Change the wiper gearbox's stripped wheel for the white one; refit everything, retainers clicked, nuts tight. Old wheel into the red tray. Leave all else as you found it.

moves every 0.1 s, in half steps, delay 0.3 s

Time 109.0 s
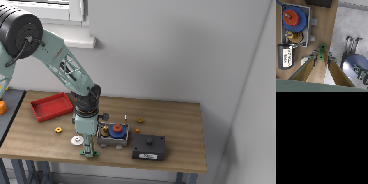C541 R461801500500600499494499400018e425619445

hold
hold
hold
hold
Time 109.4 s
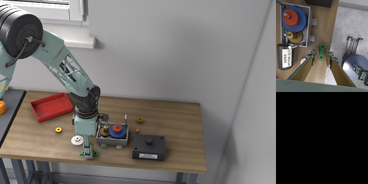C541 R461802500500600500494500400036e425619445

hold
R500482500
R500458500500500500524
R500430500
R501414502
R504406502
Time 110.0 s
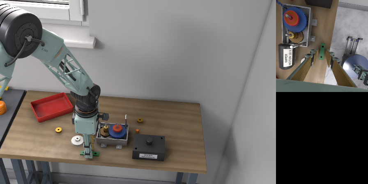C541 R461799500500600500494500400036e424618445

R509408508
R528426525
R547448542
R565476557
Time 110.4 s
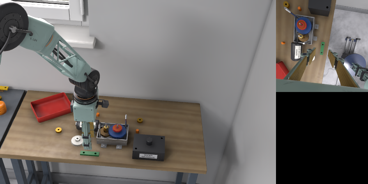C541 R462780501501600501494501400060e419607437

R572496565
R573516567
R572530565
R566538559
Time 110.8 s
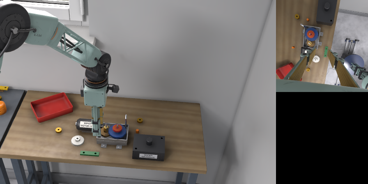C541 R473770510500600500494500400060e421607436

R556546549
R536552530
R518556515
R504546507
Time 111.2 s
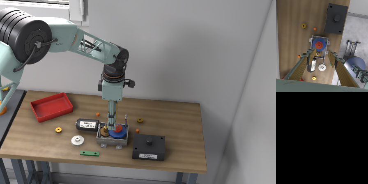C541 R487776523499600498494498400060e430622444

R500534504
R500520500
R500510500
hold
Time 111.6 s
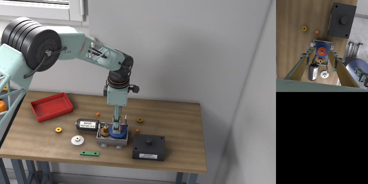C541 R491786526499600499494499400060e435632449

hold
hold
R500500500500500500460
R500500500500500500460
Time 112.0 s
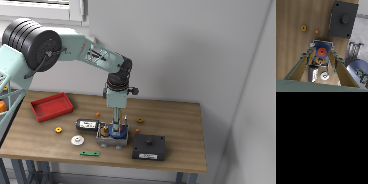C541 R491788526500600500494500400060e435632450

R500500500500500500460
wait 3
R500500500500500500460
R500500500500500500460
R500500500500500500490
R500500500500500500490
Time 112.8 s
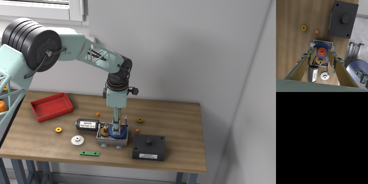C541 R491788526500600500494500400047e435632450

R500500500500500500490
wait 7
R500482500
R500464500
R500452500
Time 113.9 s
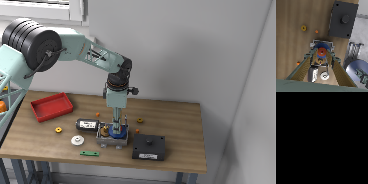C541 R491788526500600500494500400041e435632450

R503450501
R514438504
R527434507
R549456518
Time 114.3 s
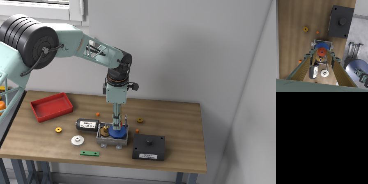C541 R491780526501600500494500400041e434629448

R572486525
R586524529
R588548528
R586564529
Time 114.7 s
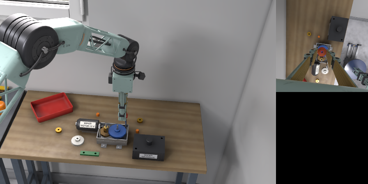C541 R499768529500600500494500400041e435627446

R580572528
R574580524
R565584520
R550580515
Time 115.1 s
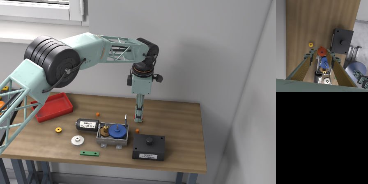C541 R517778535498600498494498400041e447647451

R534570511
R517552506
R506538503
R500522500
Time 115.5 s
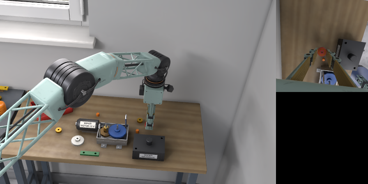C541 R529795539499600499494499400041e456669456

R500508500502500499519
R500500500500500500500
hold
hold
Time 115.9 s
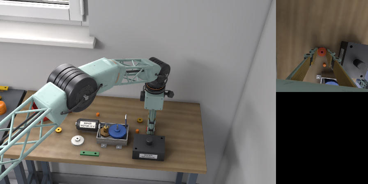C541 R530802540500600500494500400041e458675457

hold
hold
hold
hold
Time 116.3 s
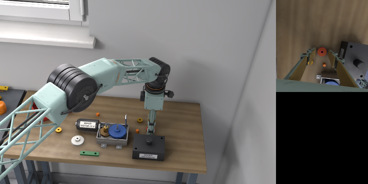C541 R530802539500600500494500400060e458675457

R500478500
R496454500500500500476
R482426497500496500500
R467416491500494500500
R448412486500492500500
